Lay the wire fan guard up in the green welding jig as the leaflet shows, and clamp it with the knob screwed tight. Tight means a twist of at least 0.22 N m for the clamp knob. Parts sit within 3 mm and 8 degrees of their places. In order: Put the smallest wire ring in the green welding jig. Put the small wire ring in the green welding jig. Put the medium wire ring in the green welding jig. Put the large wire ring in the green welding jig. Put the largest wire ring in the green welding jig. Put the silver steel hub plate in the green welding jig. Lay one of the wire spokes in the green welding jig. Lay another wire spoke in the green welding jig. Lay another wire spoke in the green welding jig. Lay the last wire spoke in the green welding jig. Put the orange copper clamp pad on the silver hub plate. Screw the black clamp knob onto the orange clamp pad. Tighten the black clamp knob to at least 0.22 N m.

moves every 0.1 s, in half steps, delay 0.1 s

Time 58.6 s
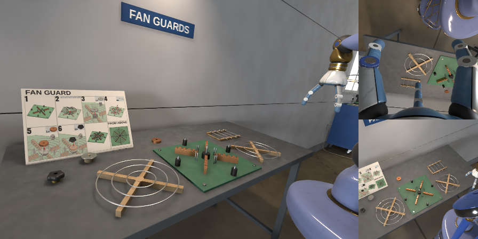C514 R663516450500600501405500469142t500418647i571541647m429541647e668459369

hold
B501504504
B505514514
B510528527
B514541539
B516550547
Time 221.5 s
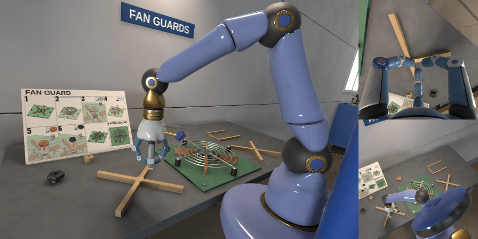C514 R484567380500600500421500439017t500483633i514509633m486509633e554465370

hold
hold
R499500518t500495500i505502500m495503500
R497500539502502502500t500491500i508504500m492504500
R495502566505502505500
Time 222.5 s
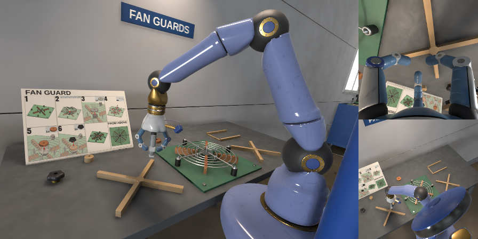C514 R482568404495600505419499442035t500475633i522513633m478513633e552467376

R491502607508504509500
R491502609510504508500
R491504607508504509500
R491504607508506509500
R491504607507506507500
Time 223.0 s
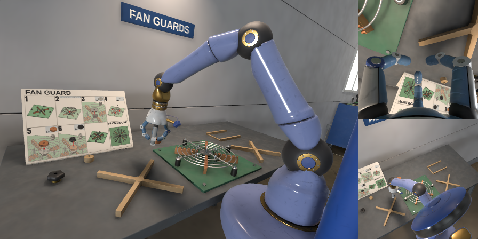C514 R479569435488599511417496445035t500475633i522513633m478513633e548471387

R491504607509504506500
R491504607510504508500
R491504607508504509500
R490504605508504509500
R491504607508504509500
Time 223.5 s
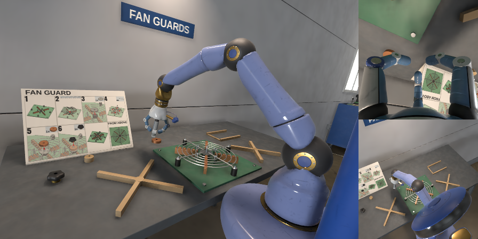C514 R477570460483597518415495447035t500475633i522513633m478513633e544480400

R491504607510504510500e486548549
R490508605510504510500e486552549
R490526593508504509500
R492544579
R495550552503502504500
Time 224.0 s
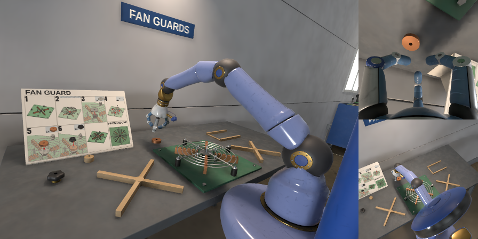C514 R474573488477594524414492450035t500475633i522513633m478513633e541494414

R497542527
R497524509
hold
hold
hold
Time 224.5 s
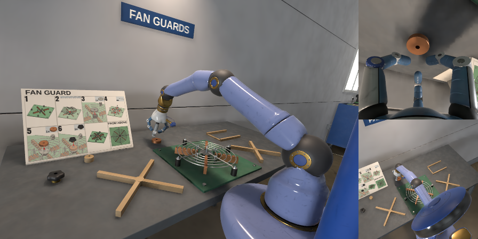C514 R473581495476594525413491451035t500475633i522513633m478513633e539502419

hold
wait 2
R487508508500506502500
R475518519501510504500
R466530524499514504500
R466534524499514504500
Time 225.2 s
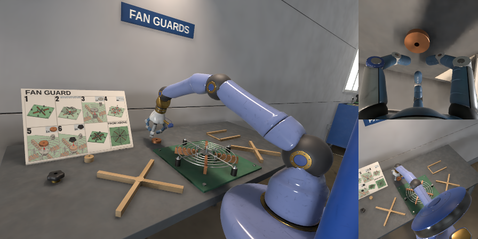C514 R470584498476593526411490455035t500475633i522513633m478513633e537506420

R476536516
R491534508500502502500
R508524499498502498500
R519516491493500495500
R524508486490500492500
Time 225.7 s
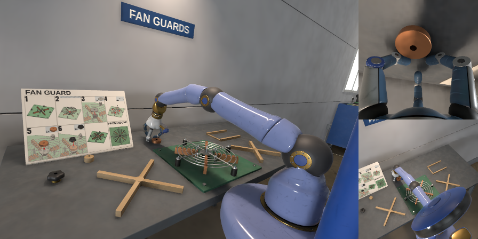C514 R467592500477594526409489460035t500475633i522513633m478513633e534519423

R529504483488500490500
R531500482488500488500
R533500482488500488500
R533502482488500488500
R533502482488500488500
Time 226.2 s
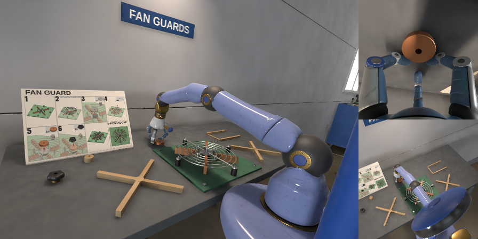C514 R475593496486598516408493461035t500475633i522513633m478513633e535518424

R534502484488500488500i500500499
R532498484488500490500
R521486490490500492500
R507474495t500497500i502501500m498501500
R506468497495504497500t500492501i507504502m493504501
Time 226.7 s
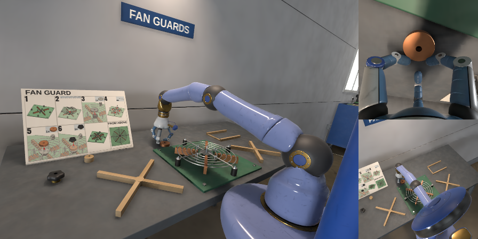C514 R482592492495600507408498461035t500475633i522513632m478513633e536517425

R511466492495510497500t500490506i512506509m489507508
R524468486493520495500t500489508i511506509m490506509
R535472480493524495500
R535476482493522495500t500495504
R528482485493518495500t500497502
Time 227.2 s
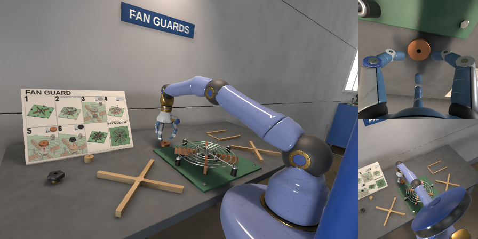C514 R488584489498600503403499475063t500461641i535520641m466520642e538511424

R513490492495510497500t500500501
Rt500501499
R502500500t500500499
hold
hold
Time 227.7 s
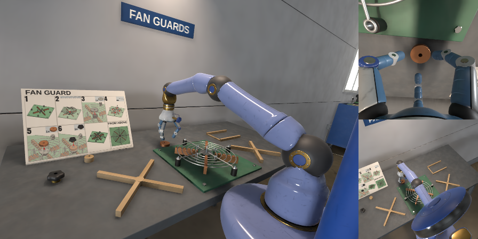C514 R490582487500600500402500481064t500460642i535520642m466520642e539508423

hold
R495512497
R493526493
R493536493
R495536497
R500532498
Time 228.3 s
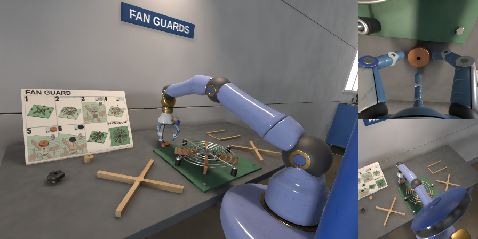C514 R489587486500600500402500481064t500460642i535520642m466520642e538509423

R500526500t500502498i497498497m502499497
R500518500t500506494i495497494m504498494
R500512500
R500508500i496498494m504498494
R500506500i496498496m504498496
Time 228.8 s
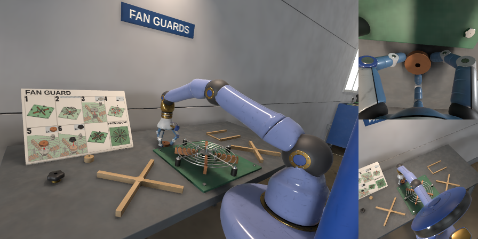C514 R489593486500600500402500481054t500465637i530517637m469518637e537512423

Rt500496504i496498497m504498497
Rt500496505i501500500m504498498
Rt500504501i494497498m505497498
Rt500515495i484490491m516491491
Rt500525489i474485483m524486484
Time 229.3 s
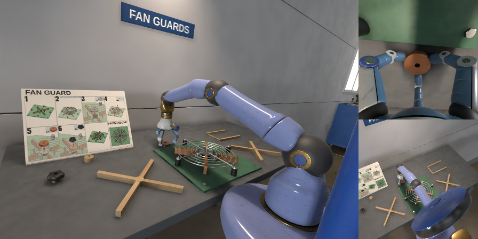C514 R489593486500600500402501481050t500463638i528516634m473516633e537512423

Rt500525488i474485481m525485482
R500500500t500524489i474485482
R500484500m524485483
R500464500
R505432495
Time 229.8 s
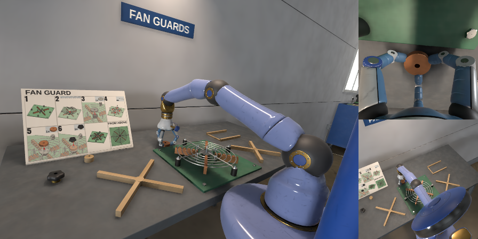C514 R489593486500600500402500481046t500466638i526515632m475515632e537511423

R516412489500502500500
R533414478500508500500
R547430469500516498500
R553452464498528498500e523428459
R556472462497538496500
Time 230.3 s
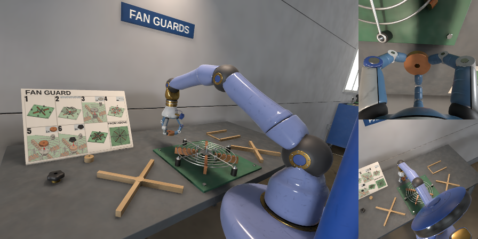C514 R495575482500600500401500486046t500466638i526515632m475515632e543496418

R565486456499544496500
R578492448499546496500
R587496442499546494500
R587498442497546494500i474486482
R587498442497546496500
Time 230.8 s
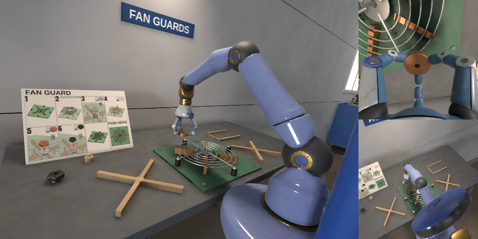C514 R514571470502600499403502525046t500467638i526515632m475515632e551479405

R588498444499544496500
R580498447499544494500
R567500454497538494500
R551508467497524496500
R538514475
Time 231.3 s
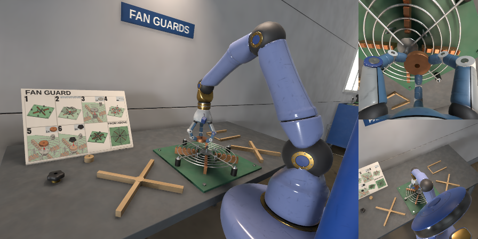C514 R534571456504600497420504560046t500467638i526515632m475515632e561468394

R520510486
hold
Ri473487482
hold
hold
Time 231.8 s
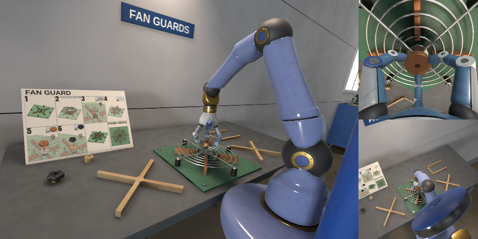C514 R540573453504600497423505563046t500467638i526515632m475515632e563466392

R502500502502500500500
R503500504504500501500
R503502504506500501500
R503502504506500499500
R502500502504500499500
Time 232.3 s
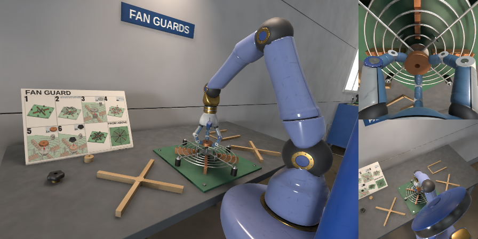C514 R540574453504600500422503563046t500467638i526515632m475515632e564466392

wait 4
R500498500
hold
hold
hold
R502502500
R502504500
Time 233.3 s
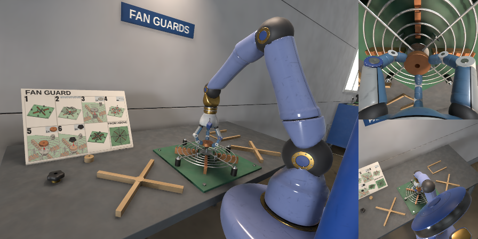C514 R540574454504600501422503563046t500467638i526515632m475515632e564466391

R500504500
R500504500
R500506500
R500506500
R500506500
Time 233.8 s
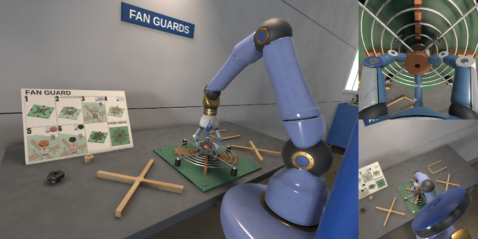C514 R540576454504600501422503563046t500467638i526515632m475515632e563466392

R500508500
R500510500
R500510500
R500510500
R500510500i473487483
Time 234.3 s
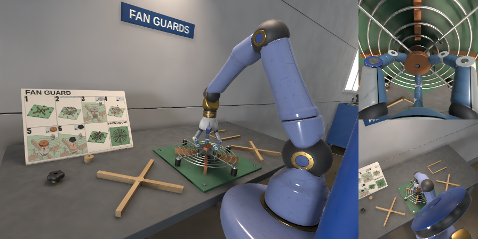C514 R540579454504600501422503563046t500467638i526515632m475515632e562467393

R500510498
R500510498
R500510500
R500506500
hold
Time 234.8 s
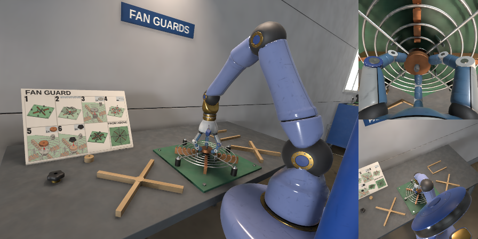C514 R540582454504600501423503563046t500467638i526516632m475515632e561468394

hold
R500500500t500513495i485493493m514492493
Rt500499500i499500500m501500500
R500498500i501500500m499500500
Rt500498502i501501500m499501500
R500496500i501501501m499501500
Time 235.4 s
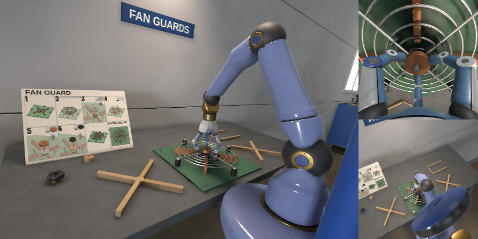C514 R540582454504600501422503563049t500465638i527516633m473516633e561468395

Rt500498504i502501502m499501501
R500496502t500495505i507504509m493504509
Rt500496503i506503507m494503508
R500496500t500499499m496502505
Rt500500498i501499501
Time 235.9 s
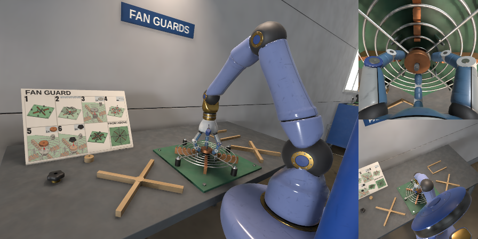C514 R540582454504600501422503563062t500460644i533520640m467519640e561468394

R500498500t500502497i500499500
hold
Rt500500499
hold
R500498500
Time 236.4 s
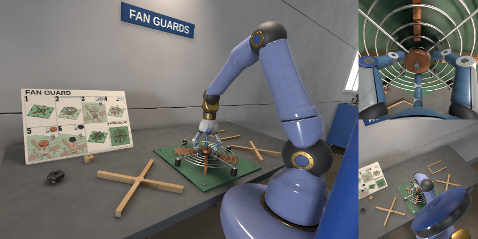C514 R540581454504600501422503563062t500461641i534520641m466520641e561468394

R500486500
R500472500
R500454500
R500444502
R500448502
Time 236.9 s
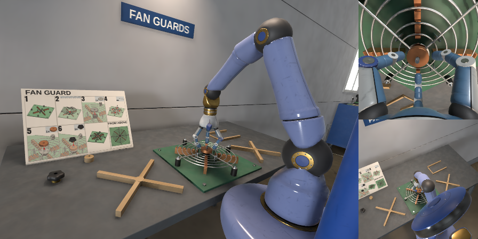C514 R540574454504600501423502563062t500461641i534520641m466520641e563466392

R500464500
R498480500
hold
hold
hold
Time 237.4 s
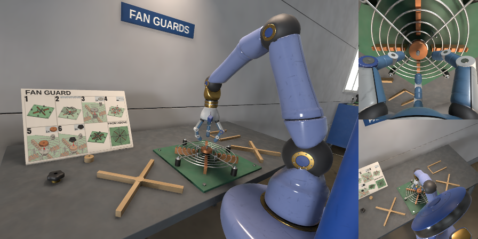C514 R540567454504600501422503563062t500461641i534520641m466520641e566464389

hold
B500501500
B500506500
B500515500
B500526500
B500535499
B500542499
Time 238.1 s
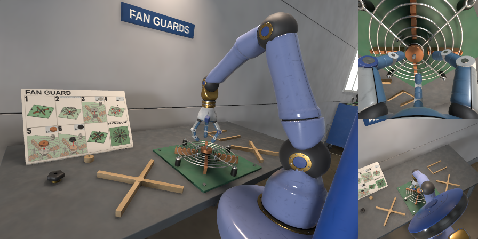C514 R537567452504600501422503563062t500461641i534520641m466520641e561464386

B500547499
B501549500
B501548500
B500543500
B500536499
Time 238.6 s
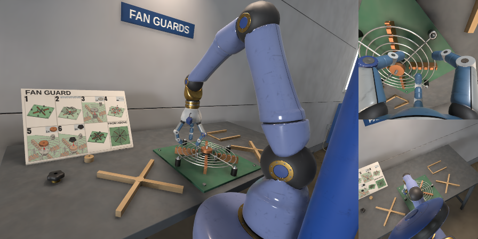C514 R516567437504600501423503563062t500461641i534520641m466520641e542464372

B500527499
B500517500
hold
R504500501
hold
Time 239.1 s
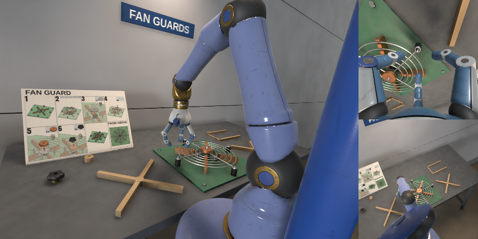C514 R506567430504600501423503563062t500461641i534520641m466520641e532464365

hold
hold
hold
R484500493500492500500t500502499i499499500m501499500
R465502486500482500500t500505499i494497499m506497499
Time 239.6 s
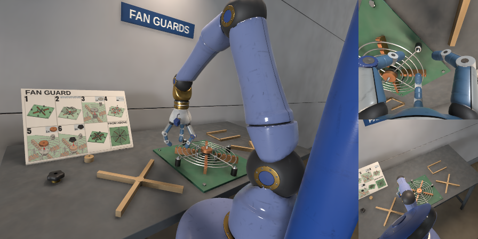C514 R507568430504600501423503563062t500461641i534520641m466520641e532464365

R441502476500470500500t500501499i498499498m502499498
R423502469498460500500t500503500i496498499m504498499
R412504463498454502500t500507498i491495497m508495497
R406504462498452502500t500499499i501501499m498501499
R404504460498450502500t500500499i499499499m501499499
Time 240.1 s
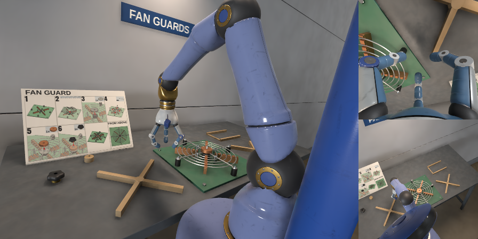C514 R491568423504600501408503539051t500466640i529517639m472517639e528466364

R404504460498450500500t500495500i506503500m494503500
R404504460498450500500m497502500
R404504460498450502500
R404504460498450502500
R404504460498450502500
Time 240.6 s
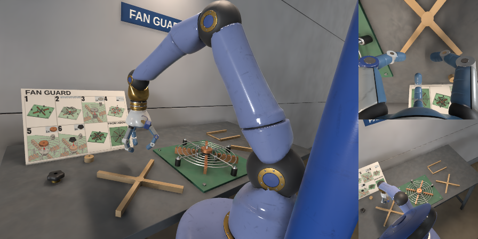C514 R465569413503600502400503494057t500463639i531518638m469518638e519470365

R404504460498450502500
R406504462498452502500
R404504462498452502500
R404504460498450502500
R404504460498450502500
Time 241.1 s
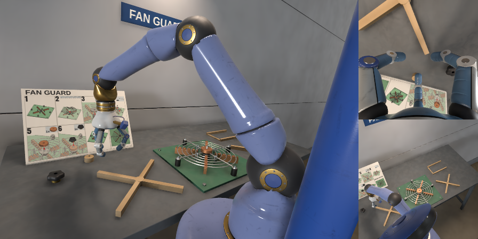C514 R440570402502600501413503451058t500463639i532518638m468519638e506479366

R404504460499450504500
R408504461499452504500
R413506465498452502500
R428516472498462502500
R441528478498474502500
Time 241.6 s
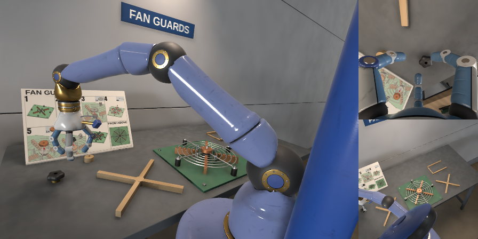C514 R415571392501600501443501418058t500463639i532518638m468519638e491494367

R461534485
R476534490500496502500
R489520494
R496508499
hold
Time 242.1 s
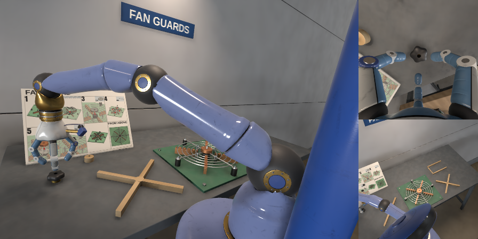C514 R406579388500600500454500411058t500463639i532518638m468519638e483506366

hold
R502498500
hold
hold
hold
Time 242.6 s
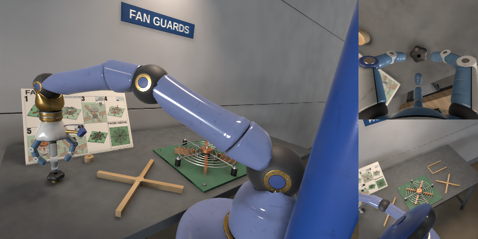C514 R406579388500600500453500411058t500463639i532518638m468519638e484506366

R498516498
R495532497
R493542497
R498542498
R500538498
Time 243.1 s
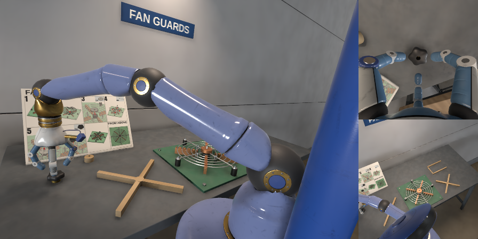C514 R405584387500600500453500411058t500463639i532518638m468519638e482509366

R500532500t500502498i497499497m502499497
R500522500t500506494i493496494m507496494
R500510500i496498495m504497495
R500504500i497498497m503498497
Ri497498499m503498499
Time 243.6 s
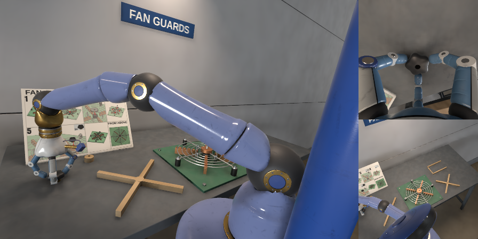C514 R405591387500600500453500412047t500468634i527516633m473516634e481511367

Ri496498500m503498500
Rt500502500i499500500
Rt500503500i501501500m502499500
Ri494497497m506497497
Rt500510496i484490490m515491490
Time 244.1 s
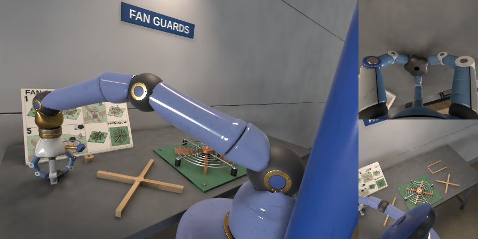C514 R405592387500600500453500412043t500469633i525515633m476514633e481511367

Rt500517492i476486484m523486483
R500496500t500513493i483490489m517490488
R500482500t500510496i487493493m512493494
R502462500t500508496i489494494m509494496
R509434505t500507497i491495495m507495497
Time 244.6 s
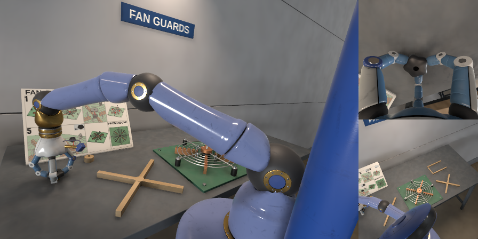C514 R405590387500600500453500412038t500470633i523513632m479513630e482511367

R518416509t500505497i492496496m506495497
R540412519t500504498i494497497m504496498e534434498
R564428529500496498500i495497498m504496498
R584452540500490498500t500509496i491494495m509494495
R594474546500486500500t500514493i485491490m515490490
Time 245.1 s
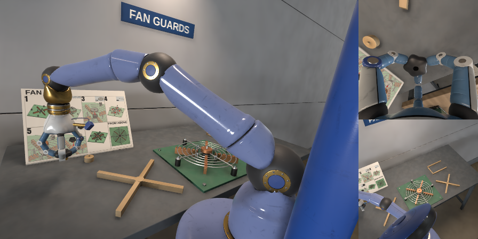C514 R413572391500600500454500411039t500469633i523513632m477513632e489497367

R598490548500486500500i484490490m516490490
R600496547500488498500
R600498547500488498500t500511495i486492492m513491493
R600498547500488498500t500509496i489494494m509493495
R600498547500490498500t500512495i486492492m512491493
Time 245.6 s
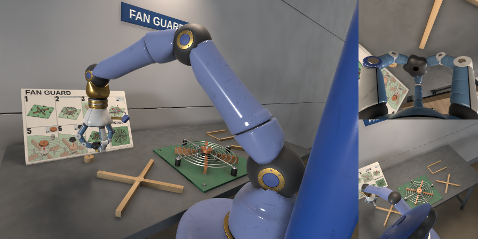C514 R438568403499600500465500406038t500470633i522513632m478512631e508479371

R600500547500490498500t500513494i486491491m513490492
R600500547500490498500
R598498548500490498500
R598498548500490498500
R600500547500490500500
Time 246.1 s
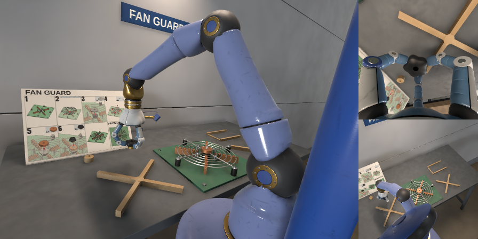C514 R464569416499600500474500403038t500470633i522513632m478512631e523471372

R599500545500490500500
R600498547500488498500
R598498548500488498500
R598500548500490498500
R600500547502490500500
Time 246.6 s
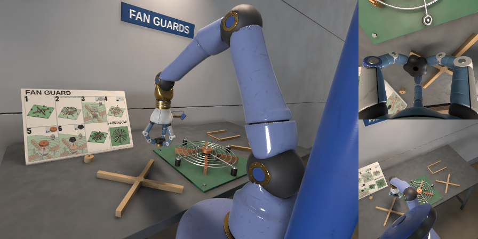C514 R489569428499600500484500401038t500470633i522513632m478512631e535467373

R597500546500490500500
R597500546500490500500
R598500548500490498500e524500510
R598500548502490498500t500513493m512489492
R597500546502490500500
